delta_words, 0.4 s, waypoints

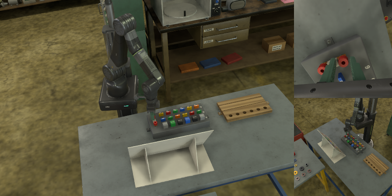R -88 1322 1405, 0 100 0, 12 0 99, 30. Base. Camera 1406, -6 64 76, 100 9 0

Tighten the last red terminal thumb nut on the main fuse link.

R left 1 ccw 52 B500500500
